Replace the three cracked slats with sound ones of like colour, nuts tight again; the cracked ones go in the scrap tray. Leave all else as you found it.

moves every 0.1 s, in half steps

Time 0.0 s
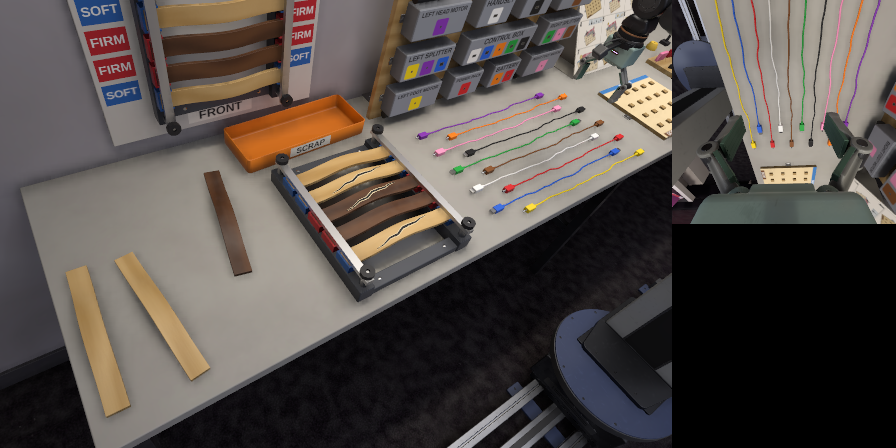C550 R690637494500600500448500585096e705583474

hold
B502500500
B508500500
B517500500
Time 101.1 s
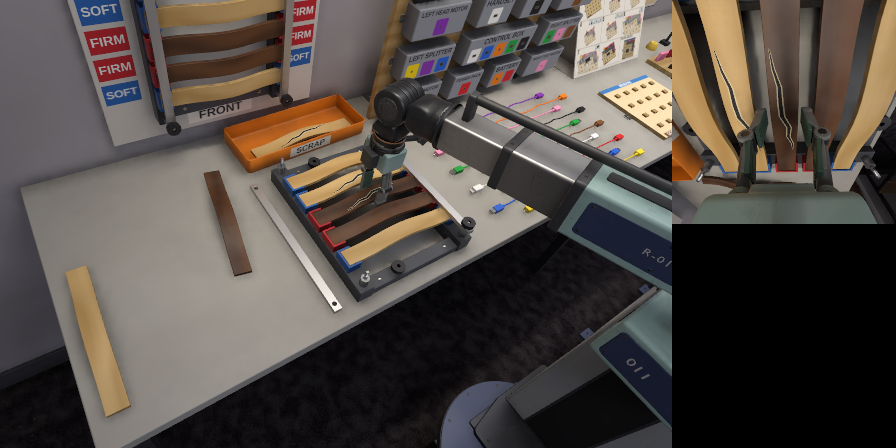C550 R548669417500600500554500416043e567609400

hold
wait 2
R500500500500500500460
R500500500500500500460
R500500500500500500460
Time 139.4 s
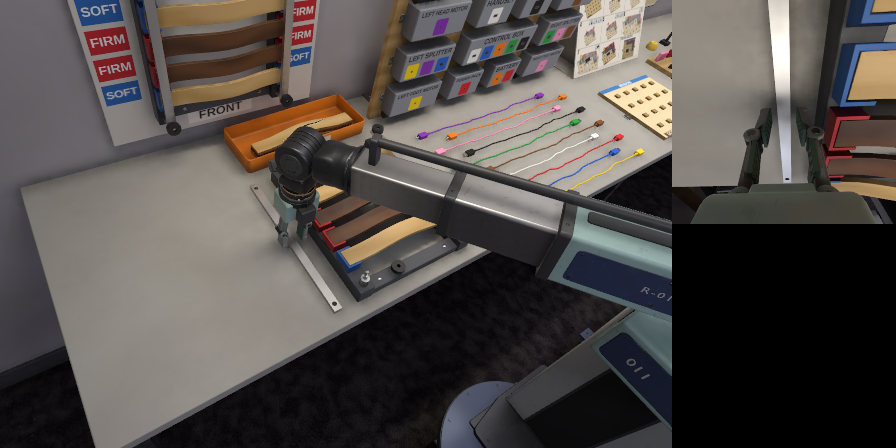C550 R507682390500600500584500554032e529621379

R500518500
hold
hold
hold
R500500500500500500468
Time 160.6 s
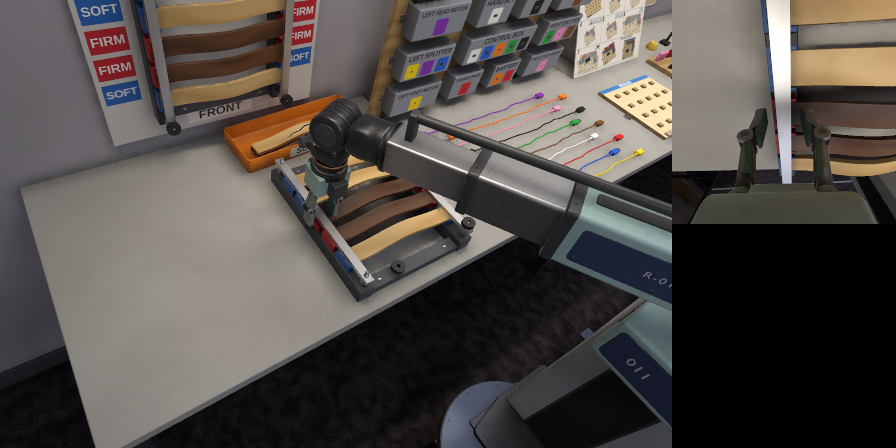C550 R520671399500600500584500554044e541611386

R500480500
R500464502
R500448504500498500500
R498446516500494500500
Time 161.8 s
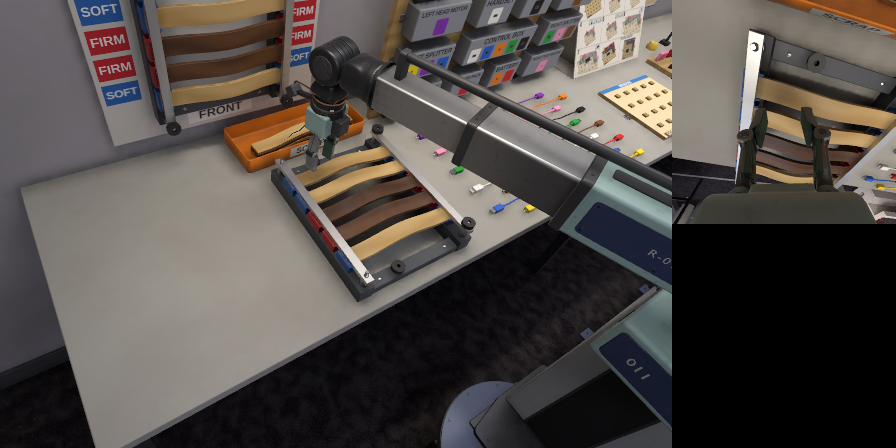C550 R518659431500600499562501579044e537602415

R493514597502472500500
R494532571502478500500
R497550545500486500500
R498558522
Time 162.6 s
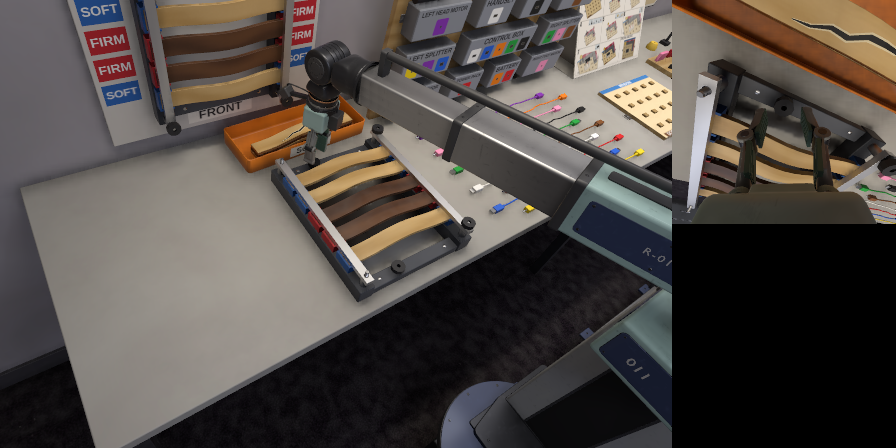C550 R516672446500600500548500587044e535612429

hold
hold
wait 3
R500514500
R500528500
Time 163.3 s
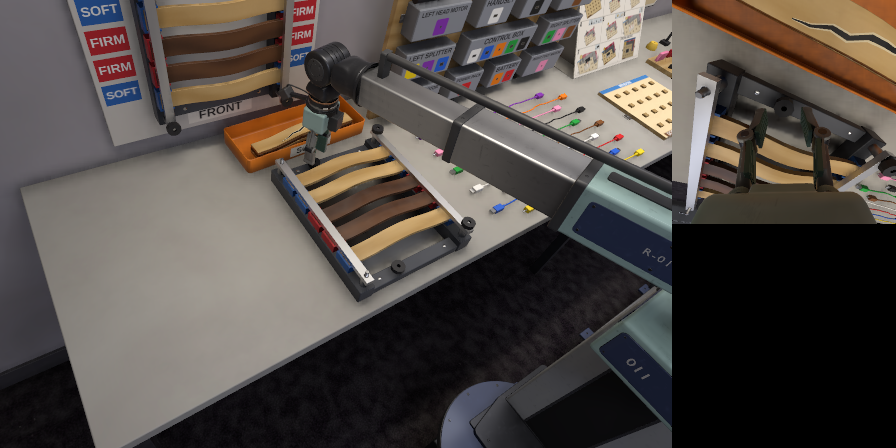C550 R516672446500600500548500588044e535613429

R500538500
R500536500
R500522500
hold
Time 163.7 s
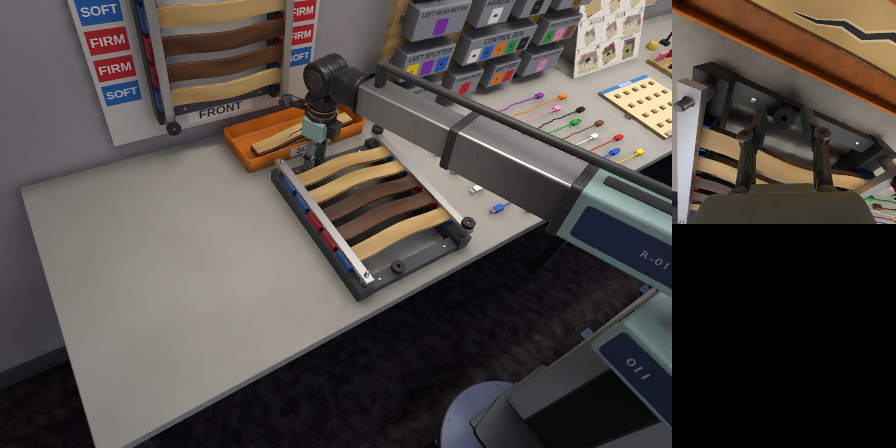C550 R516678446500600500548500588044e535618429

hold
hold
R500502500500500500460
R500500500500500500460
R500500500500500500460
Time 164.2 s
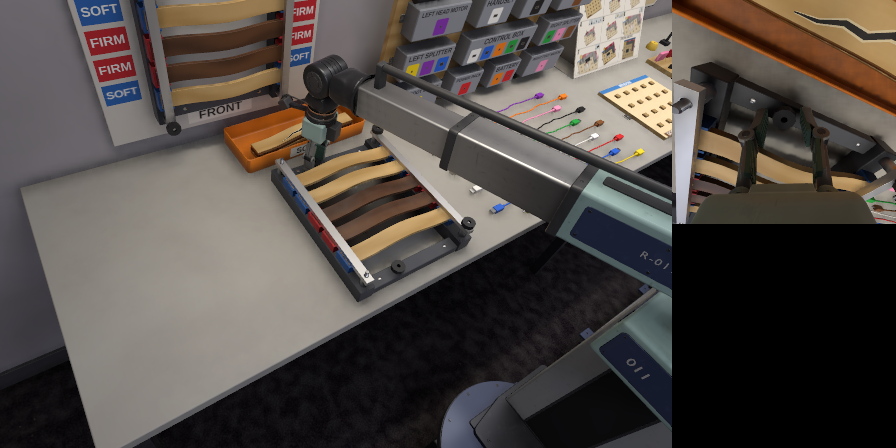C550 R516679446500600500548500588041e535619429

R500500500500500500466
hold
hold
R500492500
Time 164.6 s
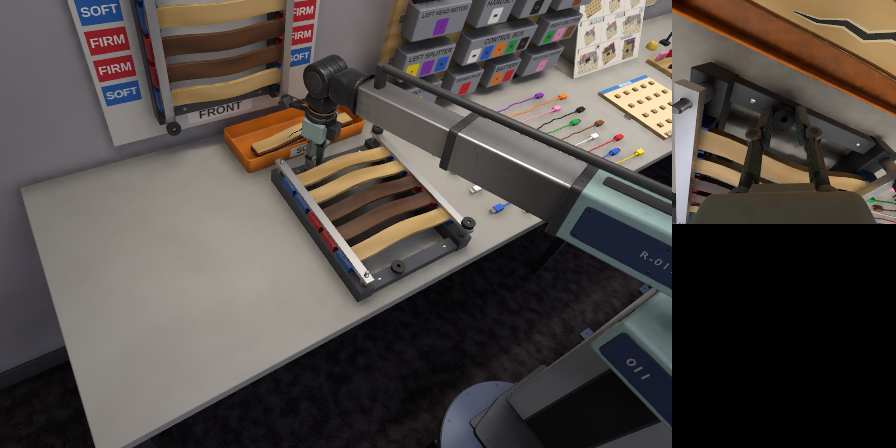C550 R516679446500600500548500588029e535618429

R500480500
R500456500
R500432500
R498418498500494500500
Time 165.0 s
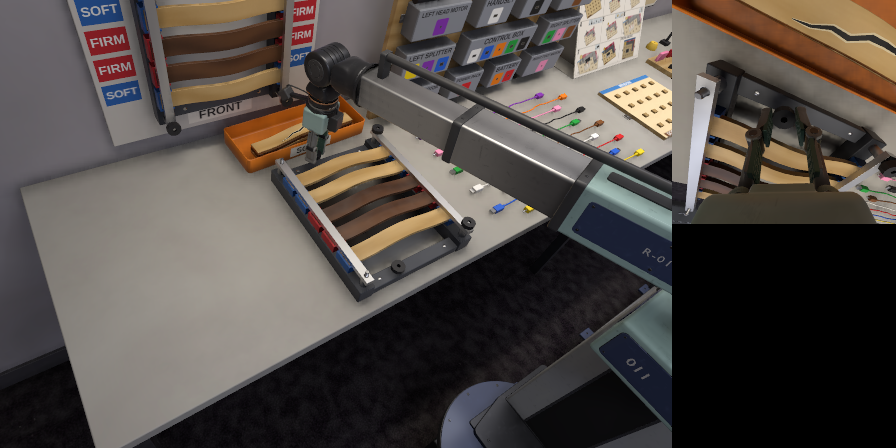C550 R516670446500600500548500588029e535613429

R496420496500482500500
R491438495500462500500
R485462492500440500500
R479482488500416500500
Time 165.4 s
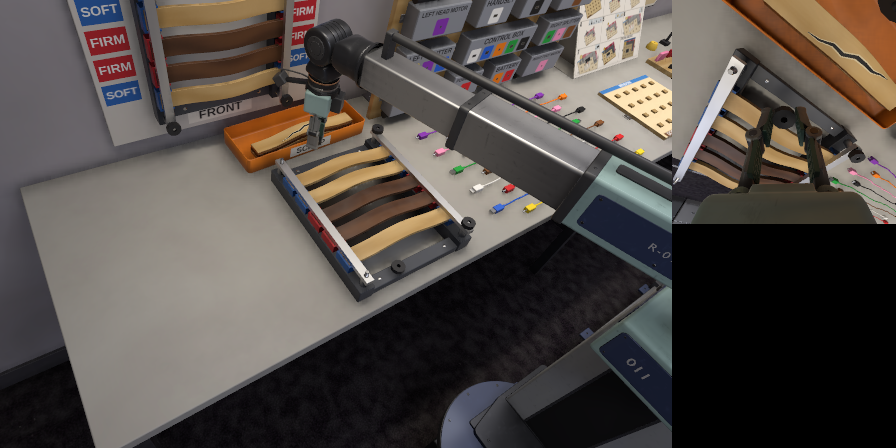C550 R515660445500600500524500597029e534602428

R474494483500396500500
R472498481500384500500
R472500481500378500500
R470500481500374500500
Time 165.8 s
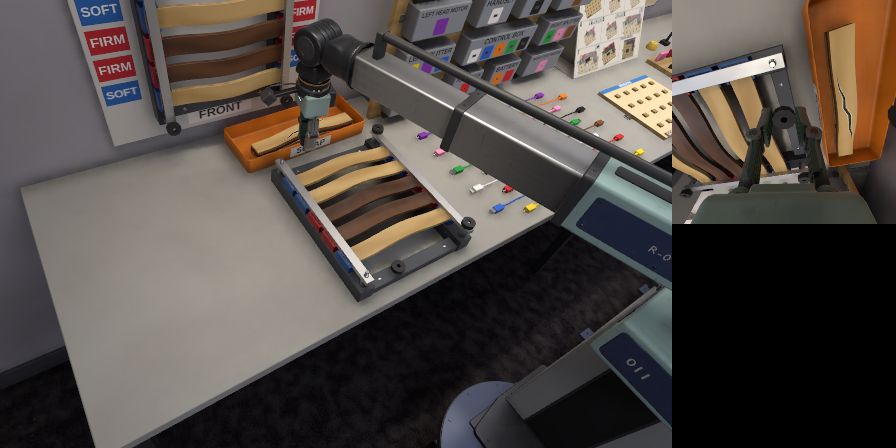C550 R510659442500600500455500589029e529602426

R470502481500374500500
R470500479500374500500
R472500481500374500500
R472500481500374500500
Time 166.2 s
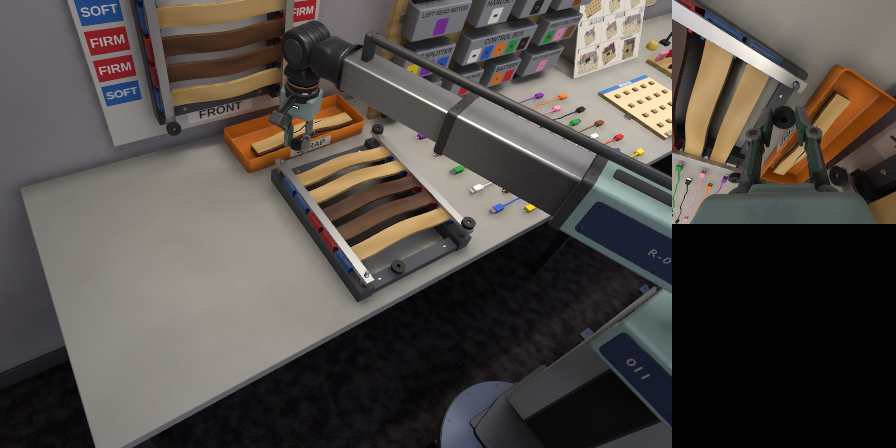C550 R504659438500600500405500532029e524602423

R470500481500374500500
R470500481500380500500
R474500483500390500500
R478500486500408500500
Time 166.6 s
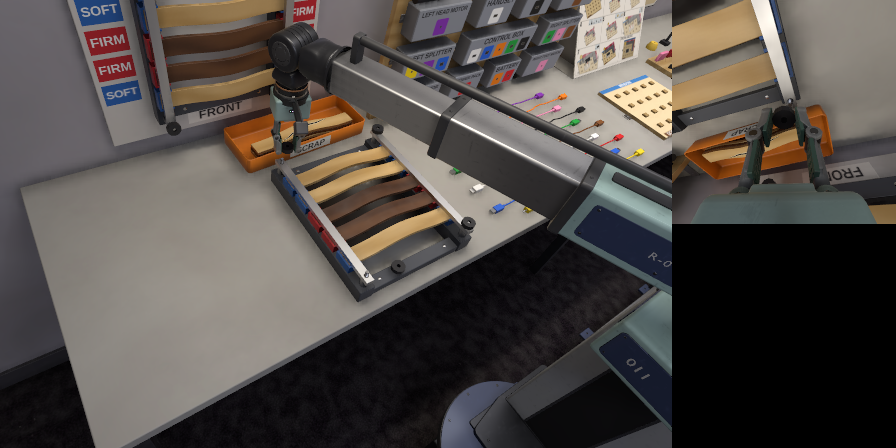C550 R499659435500600500407500462029e519602420

R485502490500430500500
R489508493500452500500
R494518497500474500500
R498520498
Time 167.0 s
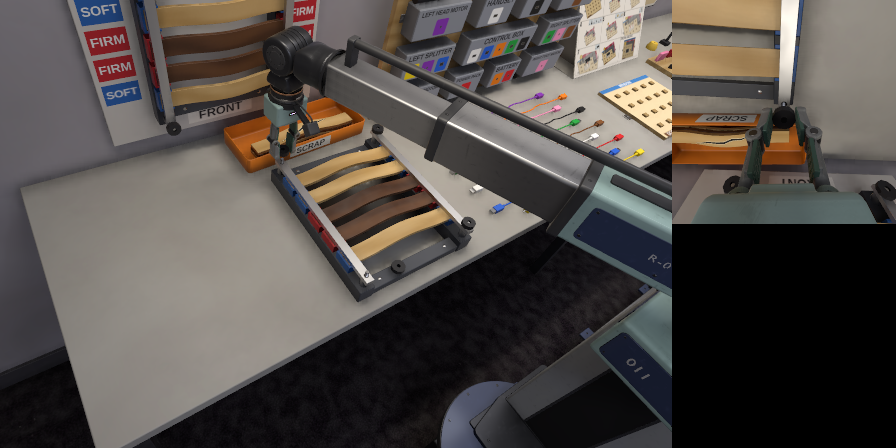C550 R497661434500600500421500438029e517603419

R500514500
hold
R500500500
hold
R500500500500498500500
hold
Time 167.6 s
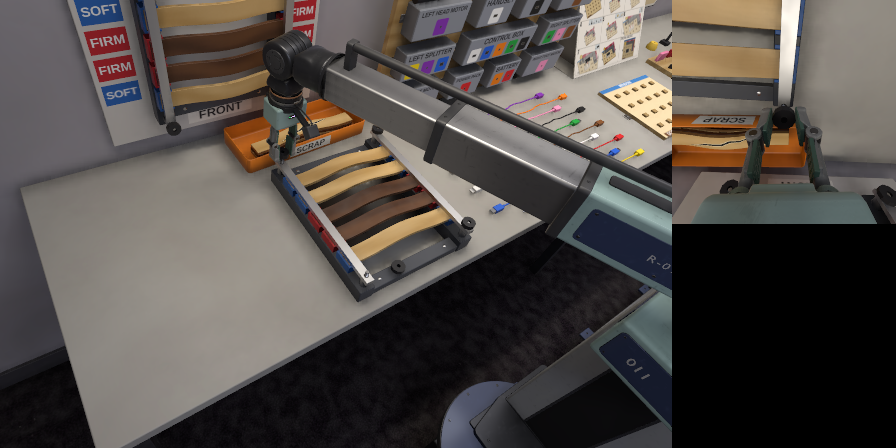C550 R497663434500600500422500438029e517604419

hold
hold
R500506500
R498514502
R498520502
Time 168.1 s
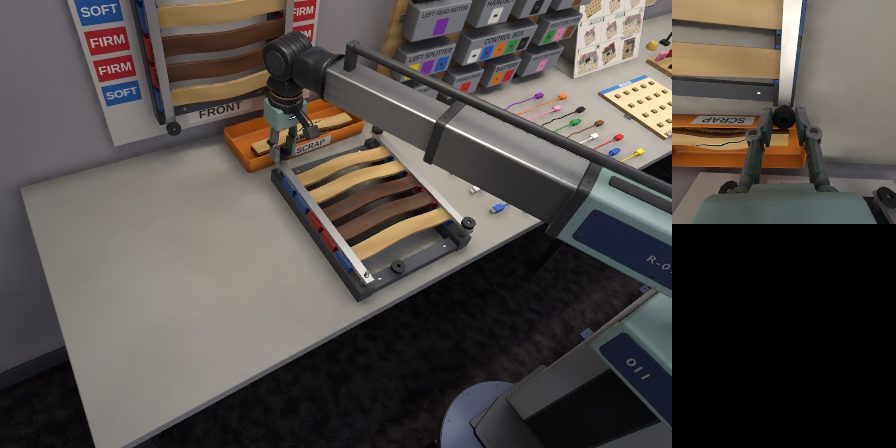C550 R497664434500600500422500437029e517605419

R500520502
hold
R500508500
hold
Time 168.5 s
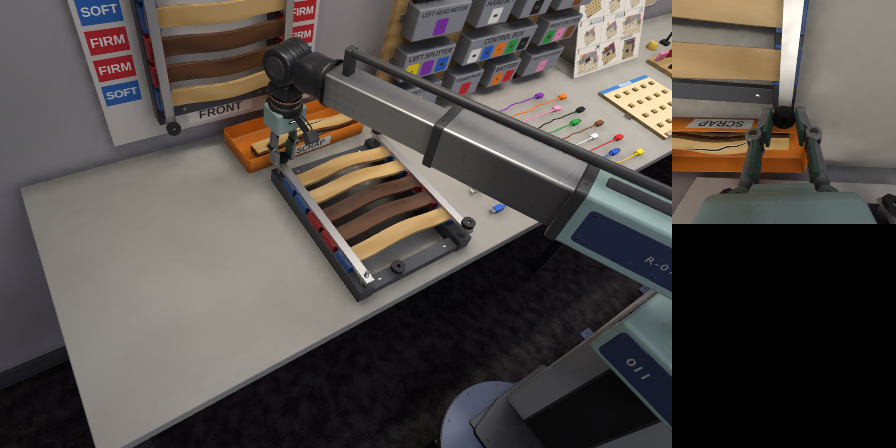C550 R497666434500600500422500437029e517608419

hold
R498500500500550500500
R498500500500600500500
R498500500500636500500
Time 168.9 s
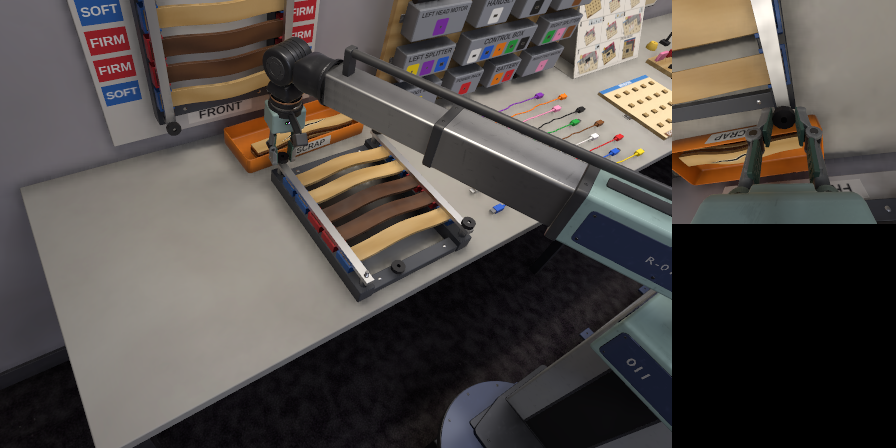C550 R498666434500600500405500469029e517608419

R498500500500644500500
R498500500500646500500
R498500500500648500500
R498500500500648500500
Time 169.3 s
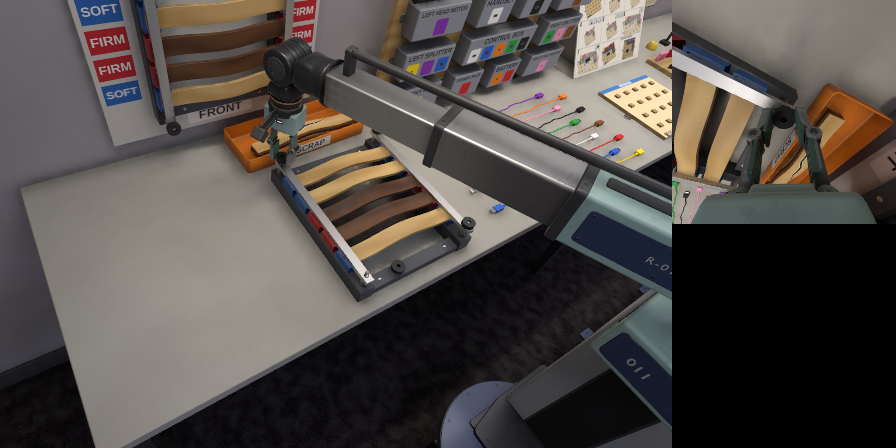C550 R498666434500600500410500544029e518608419

R498500500500648500500
R498502500500646500500
R498502500500646500500
R498502500500646500500
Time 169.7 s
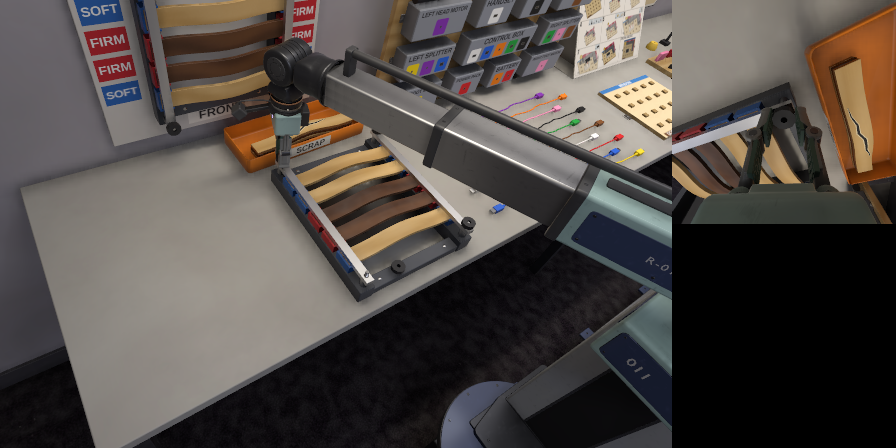C550 R498666434500600500478500598029e518608419

R498502500500648500500
R498502500500648500500
R498502500500648500500
R498502500500646500500
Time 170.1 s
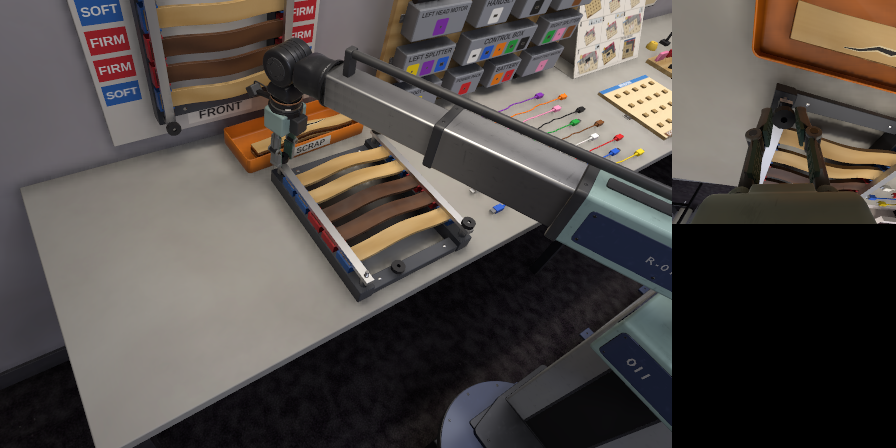C550 R498666434500600500571500571029e517608419

R498502500500646500500
R498502500500646500500
R498502502500648500500
R498502502500648500500
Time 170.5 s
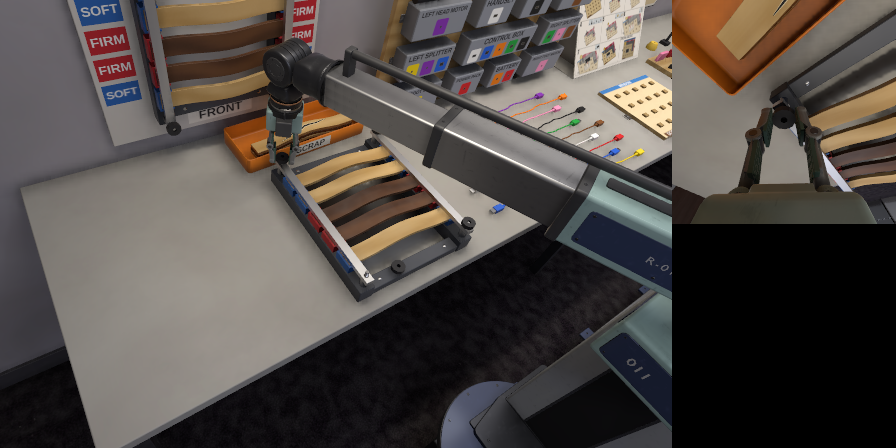C550 R498666434500600500600500500029e517608419

R498502502500646500500
R498502500500646500500
R498502500500646500500
R498502500500648500500
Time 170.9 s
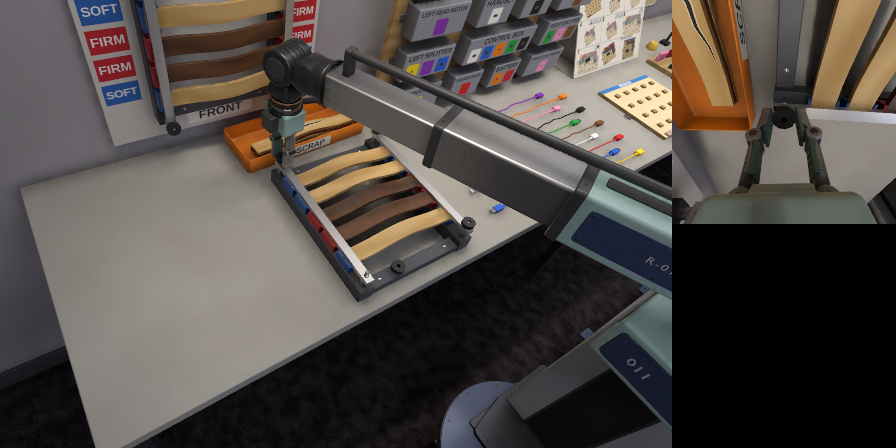C550 R497666434500600500554500416029e517608419

R498502500500646500500
R498502500500646500500
R498502500500638500500
R498502500500596500500
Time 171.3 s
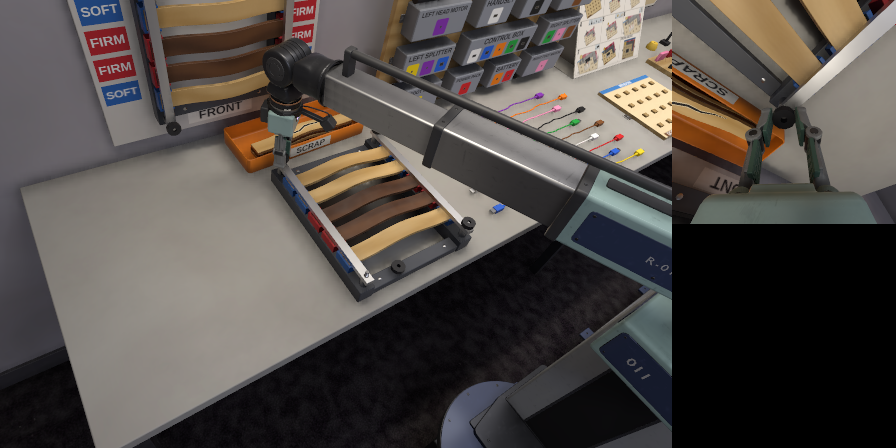C550 R497666434500600500471500404029e517608419

R498502500500550500500
hold
hold
hold
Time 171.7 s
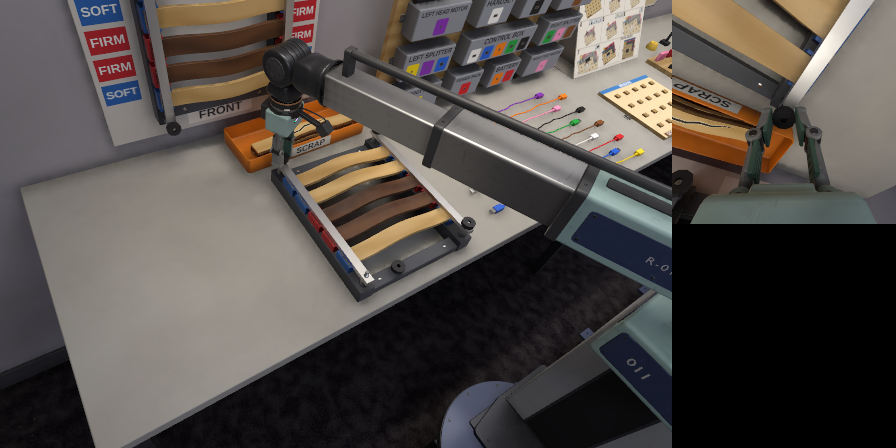C550 R497666434500600500458500409029e517608419

R498502500500486500510
R498502500500468500500
R498502500500428500500
R500500500500390500500
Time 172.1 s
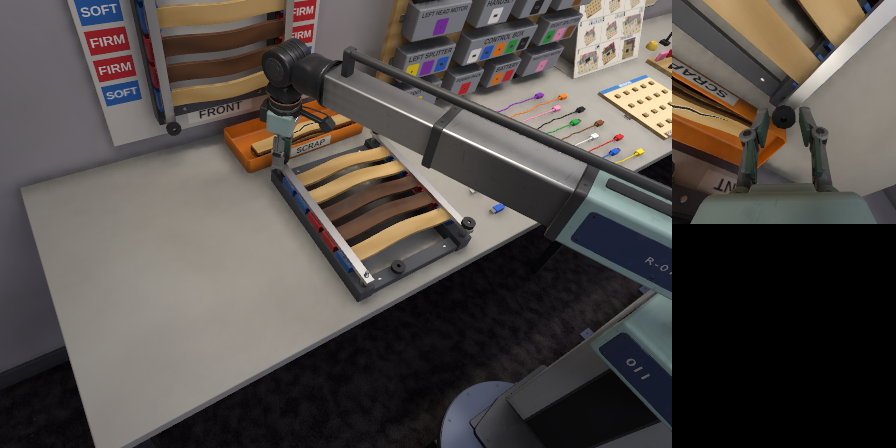C550 R497667434500600500484500401039e517608419

R502498500500364500500
R502498500500356500500
R500500500500354500500
R500500500500354500500
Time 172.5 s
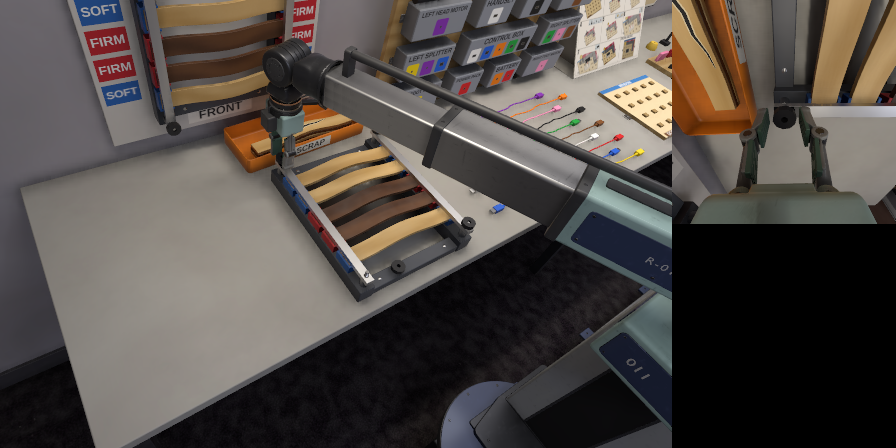C550 R497666434500600500565500424039e517608419

R500500500500354500500
R500500500500354500500
R500500500500352500500
R500500500500352500500
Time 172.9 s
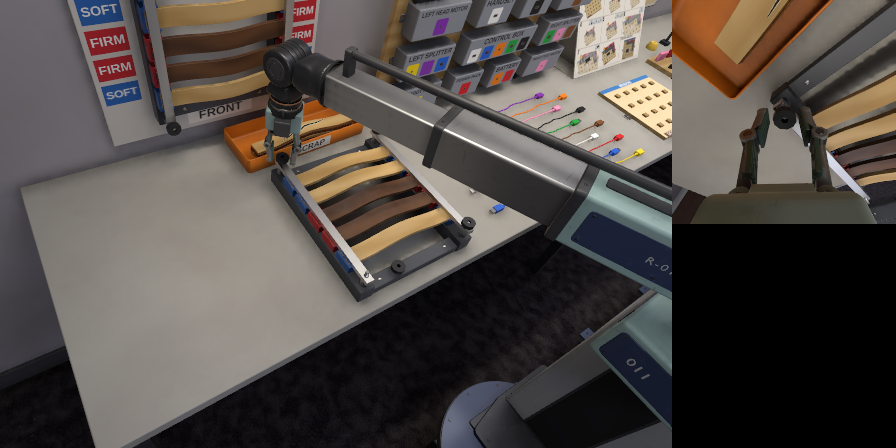C550 R497666434500600500600500504039e517608419

R500500500500354500500
R500502500500354498500
R500502500500354498500
R500500500500352500500
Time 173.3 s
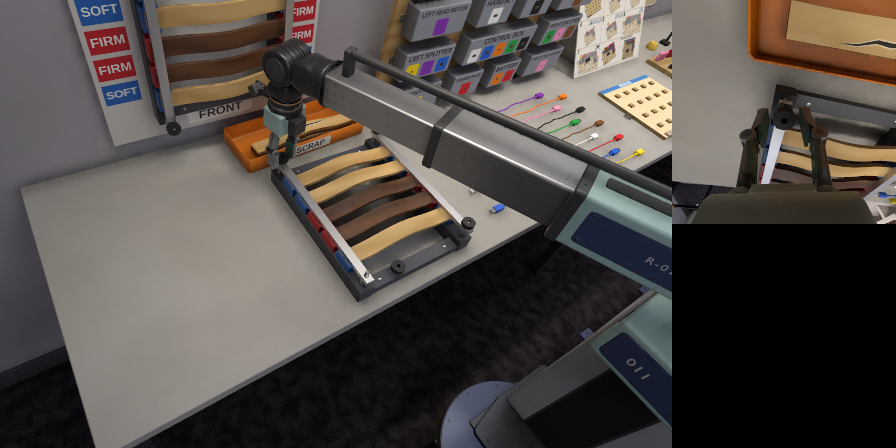C550 R497667434500600500559500581039e517608419

R500500500500354500500
R500500500500354500500
R500500500500354500500
R500500500500352500500
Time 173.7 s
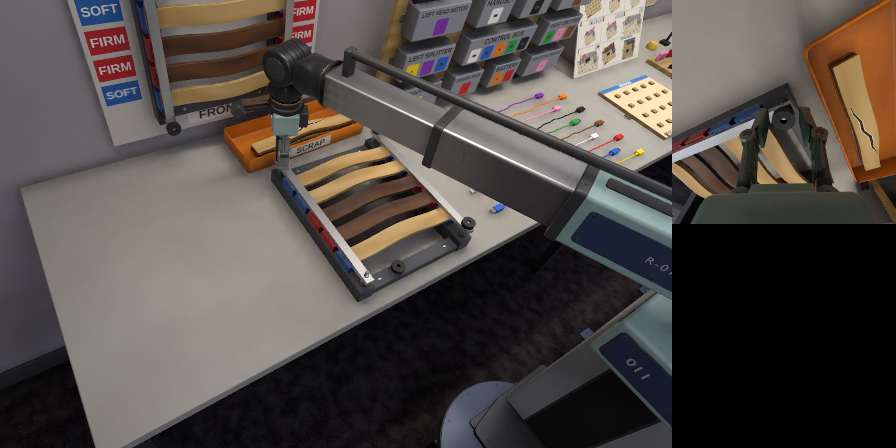C550 R497667434500600500474500597039e517608419

R500500500500352500500
R500500500500354500500
R500500500500354500500
R500500500500354500500
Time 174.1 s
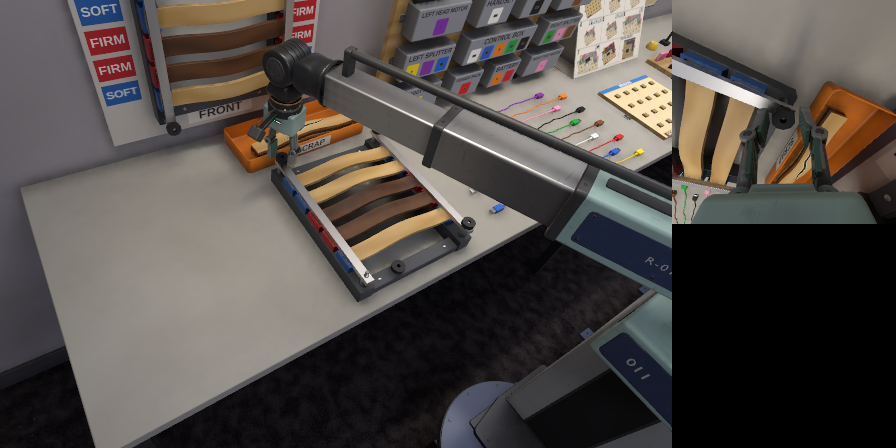C550 R497666434500600500408500540039e517608419

R500500500500354500500
R500500500500362500500
R500500500500402500500
hold
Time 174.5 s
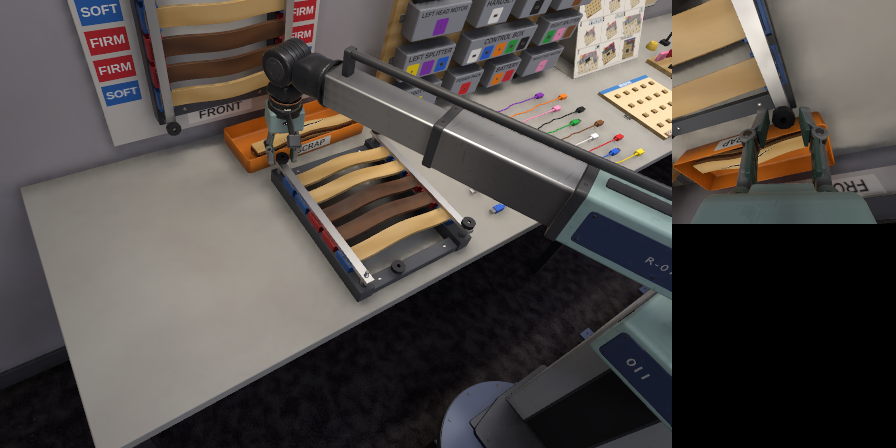C550 R497666434500600500405500467039e517608419

hold
hold
hold
R500500500500512500461
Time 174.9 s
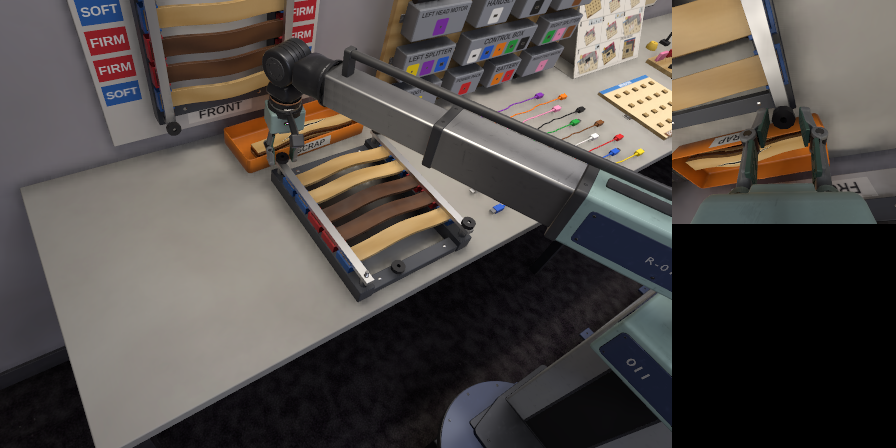C550 R497666434500600500406500465039e517608419

R500500500500530500500
R500500500500570500500
R498500500500608500500
R498500500500634500500
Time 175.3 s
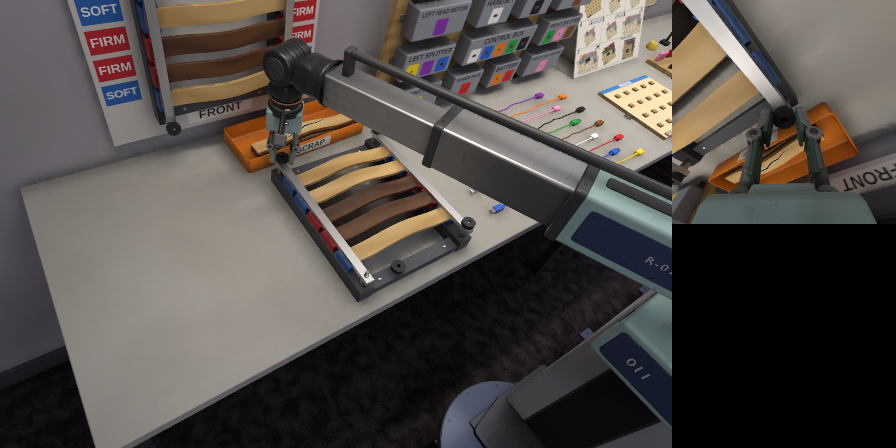C550 R498666434500600500400500500028e517608419

R498500500500644500500
R498500500500646500500
R498500500500648500500
R498500500500648500500
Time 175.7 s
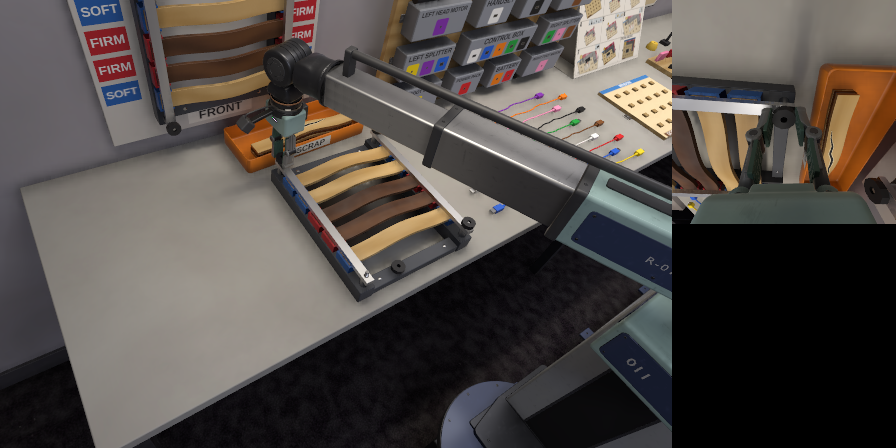C550 R498666434500600500437500577028e517608420

R498500500500648500500
R498500500500646500500
R496500500500646500500
R496500500500646500500
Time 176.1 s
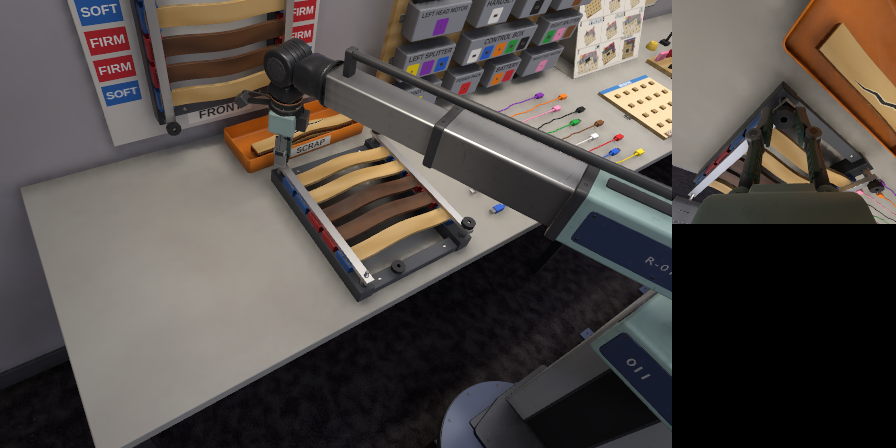C550 R498667434500600500532500595028e518608419

R496500500500646500500
R496500500500646500500
R496500502500648500500
R498500502500648500500
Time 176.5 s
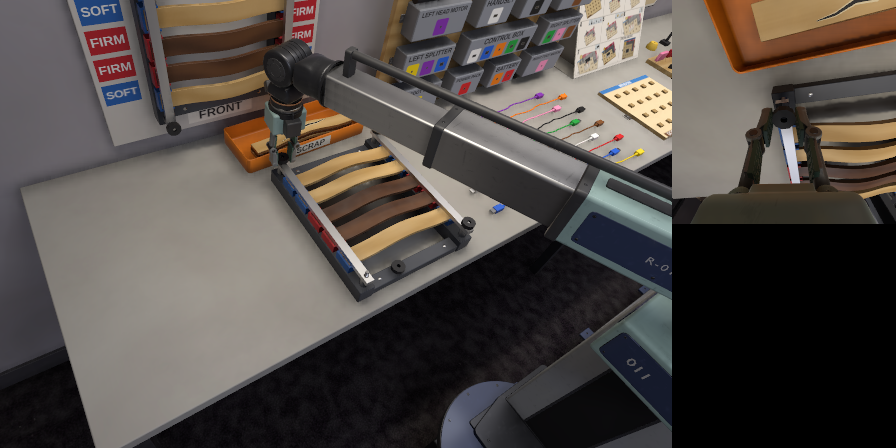C550 R498667434500600500594500534028e518608419

R498500502500648500500
R498500502500646500500
R498500502500646500500
R498500502500646500500
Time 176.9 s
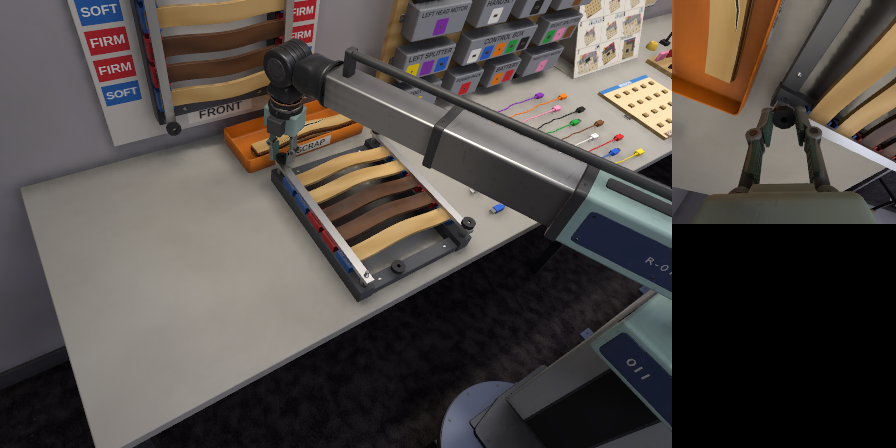C550 R497667434500600500590500457028e518608419

R498500502500648500500
R498500502500648500500
R500500502500646500500
R500500502500646500500
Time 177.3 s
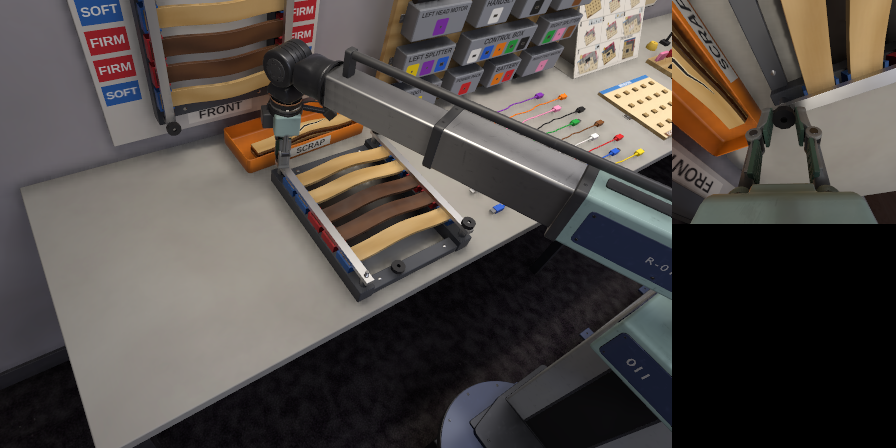C550 R497667434500600500512500401028e518608419

R500500502500638500500
R500500500500598500500
R500500500500550500500
hold
